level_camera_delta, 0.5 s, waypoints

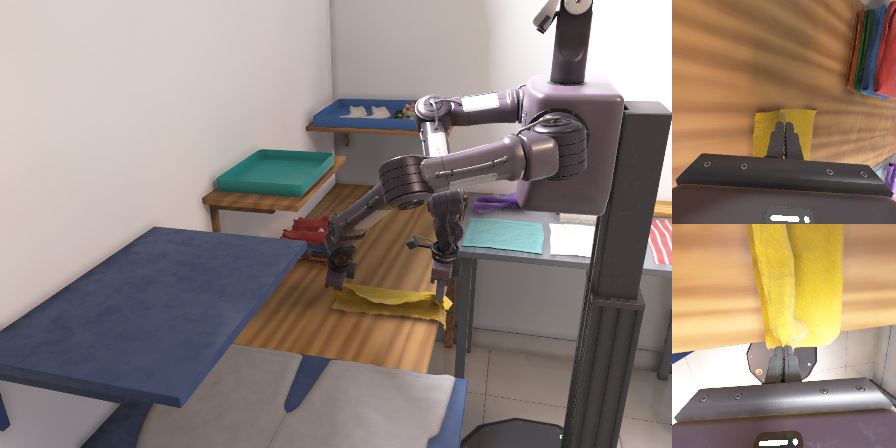R 252 773 1328, -3 99 13, 30 -11 95, 2. L -19 771 1397, -5 84 54, 25 -51 82, 2. Base. Camera 1624, -1 39 92, 100 3 0

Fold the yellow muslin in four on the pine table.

R498522494499500497498 L497522492504504492503 B500500500
